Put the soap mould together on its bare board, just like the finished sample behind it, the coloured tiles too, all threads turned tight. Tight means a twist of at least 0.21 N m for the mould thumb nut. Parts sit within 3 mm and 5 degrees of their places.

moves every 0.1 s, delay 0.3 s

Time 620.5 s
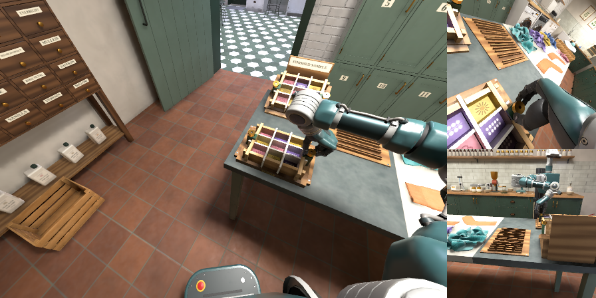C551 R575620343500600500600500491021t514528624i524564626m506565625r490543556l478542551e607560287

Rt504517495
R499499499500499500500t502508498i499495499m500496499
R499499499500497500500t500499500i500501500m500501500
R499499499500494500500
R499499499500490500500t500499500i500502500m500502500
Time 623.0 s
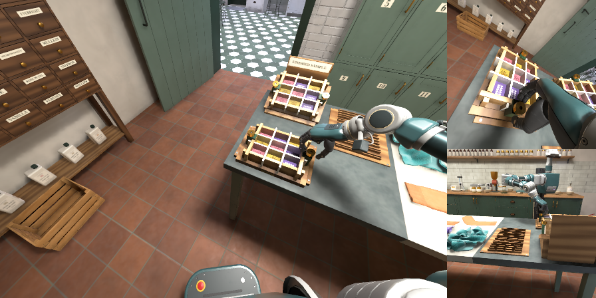C551 R575619343500600500412500547038t515520625i524573625m506573625r490540566l479539559e620559257

R499499499500441501500
R499499499499441500500
R500500499499441499500e474488547
R499500499500441499500
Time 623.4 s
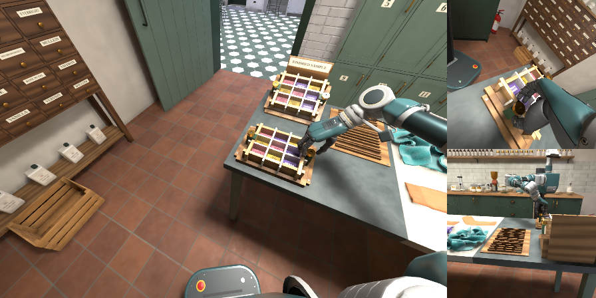C551 R575620344499600501402499480038t515520625i524573625m506573625r490540566l479539559e614561275

R500499499500449499500
R500501498499461499500
R501500499499475499500
R500499499500486499500
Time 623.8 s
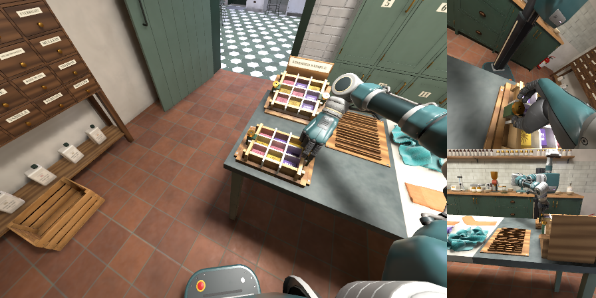C551 R575620343499600501447500415038t515520625i524573625m506573625r490540566l479539559e605559290

R499499499500494499500
hold
R499500499500499500500
hold
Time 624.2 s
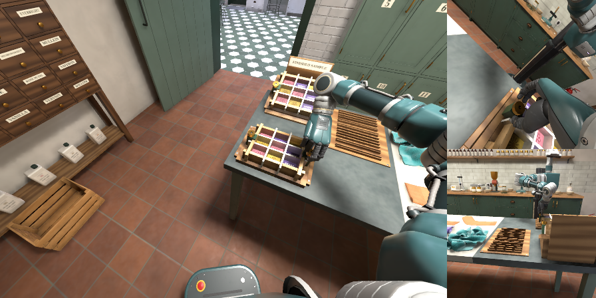C551 R575620343500600500477500403038t515520625i524573625m506573625r490540566l479539559e602559293

hold
Rt500503500i500498500m501497500
Rt500506500i500496500m501495500
Rm500495500
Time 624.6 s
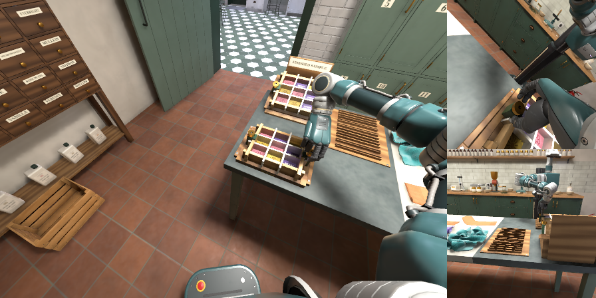C551 R575621343500600500478500402037t515521625i524573625m506572625r490540566l479539559e602559293

Rt500505500i500496500m500495500
Rt500505500i500496500m500495500
Rt499500500i500496500m500495500
Rt500499500i500496501m500495500
Ri500496500m500500499
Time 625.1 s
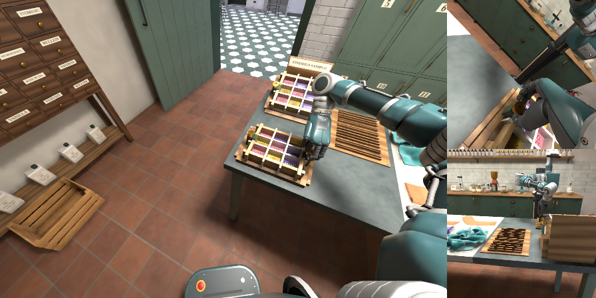C551 R575621343500600500478500402027t515526625i524569625m506567625r490540566l479539559e602559293

Ri500495500m500500499
Ri500493499
Rt500506499i499497499m500496499
Rt500511498i499496499m500494499r500501498l500500498
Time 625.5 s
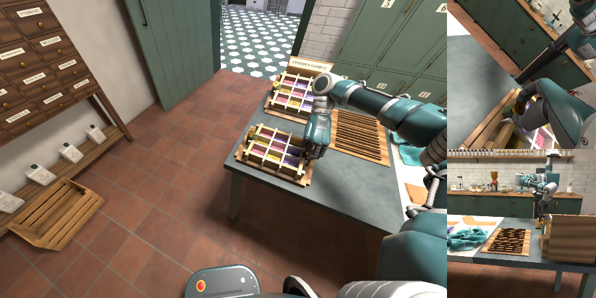C551 R575621343500600500478500402025t515524625i524564626m506565625r490540566l479539559e602559293

Rt501515496i498494498m500492498r500500497
Rt501513497l501500497
R499499499500502500500i499493498r500500497l501501497
R499499499500510499500m499493497r500500497
R499499499500520499500l500500498
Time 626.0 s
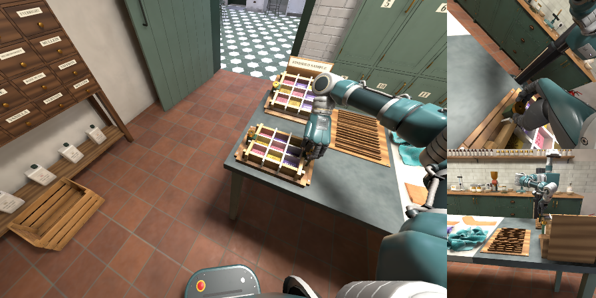C551 R575621343500600500478500402022t515527624i524563626m507564626r490540563l479539557e602559293

R499499499501532500500r500500497l500500498
R499499499501542500500
R499499499501547500500r500501497l500501498
R499499499500548499500t501514496m500492497l500501498
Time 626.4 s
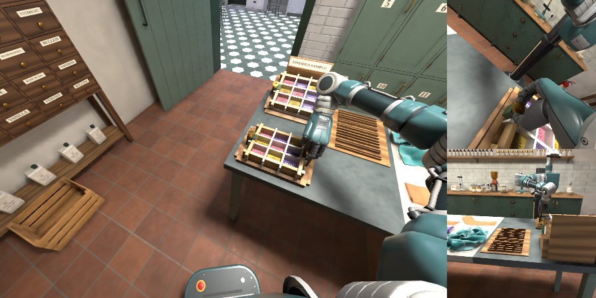C551 R575621343500600500447500415022t515527625i524563626m506564625r490540560l479540554e604560291

R499499499500547499500t501516496i499492498r500501498
R499500499501547500500t501517495i498491497m500491497r500501499l500501498
R499500498501548500500r500501499
R499500498501548499500t501515496i498493498m499492497r500501499l500501499
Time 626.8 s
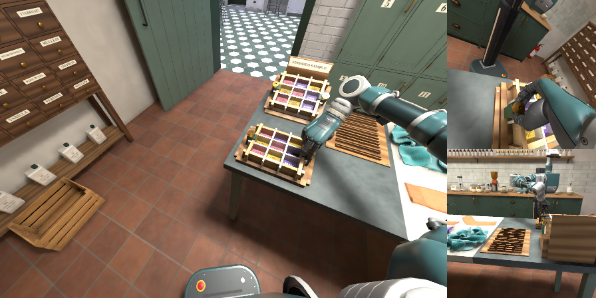C551 R575620343501600499406500466021t515527625i524563626m507564625r490541557l478541552e612561279

R499500498500548499500t502517496m499491497r500501499
R499500498501547499500t503518495i499492497m499491496r500501499
R499500498501547499500
R499500498500546499500
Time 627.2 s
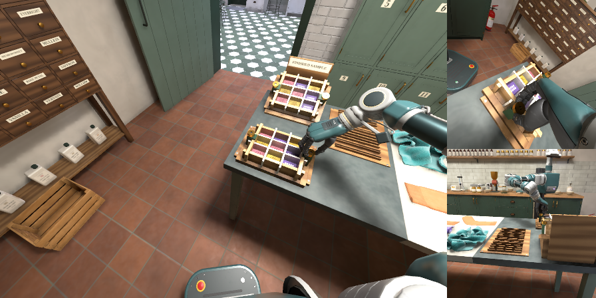C551 R575620344500600500403500524021t514527624i523562625m506564625r490542556l478542551e618560263

R499500498500544499500e504501476
R499500498500541499500
R499500497500540499500
R499500497500540499500
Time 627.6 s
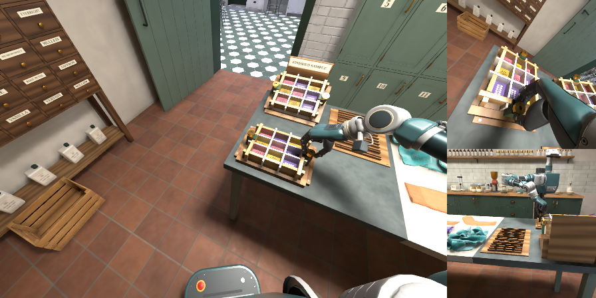C551 R575620344500600500436500577021t514527624i524562625m506564625r490543556l478542551e621559251

R499500497500541498500
R499500498500543498500
R499500498500546498500e496501523
R499500498500548498500
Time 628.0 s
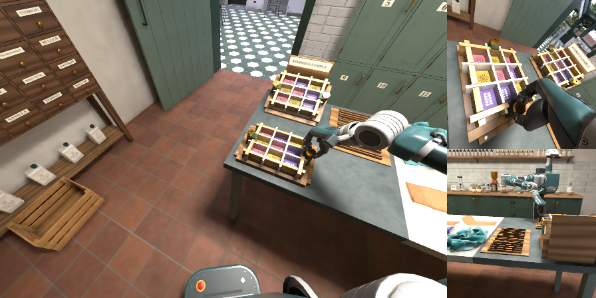C551 R575619343499600500486500599021t514528624i524563625m506565625r490543556l478542551e621558248

R499499498500548498500
R499499499500548498500
R499499499499548498500
R499498499499548498500e482494549
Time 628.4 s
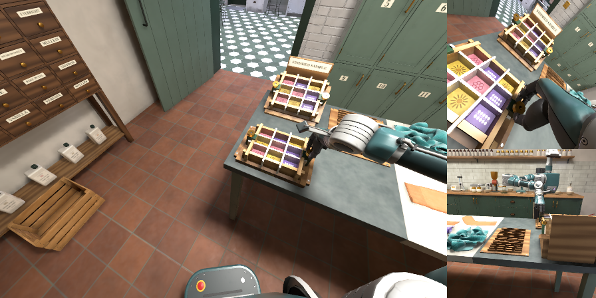C551 R575620343499600501549500587021t515528624i524563625m506565625r490543556l478542551e619561259

R499498499499548498500
R499497498499549498500
R499498498499546498500
R498498499499533498500
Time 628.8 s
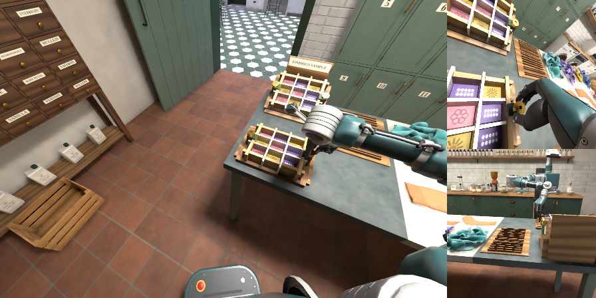C551 R575620344499600501592501539021t515528624i524563625m506564625r490543556l478542551e613560277

R498498499499519498500
R498498499500509499500
hold
hold
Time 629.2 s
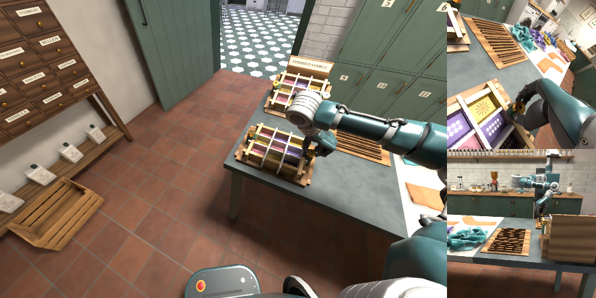C551 R575620343500600500600500492021t515528624i524563625m506565625r490543556l478542551e607562287

R499498499499499500500t503515496
R499498499499498500500t501507498i499496499m500495498
R498498499499496500500t499500500i500501500m500501500
R498498499500494499500t500499500
